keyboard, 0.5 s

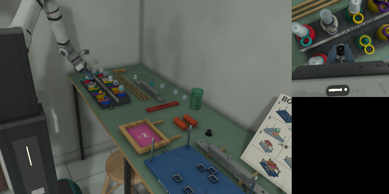R -326 556 1359, 58 81 11, 18 0 -98, 19. Base. Camera 631, 2 45 89, 100 -3 0

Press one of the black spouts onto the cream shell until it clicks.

> f13 s1 x10
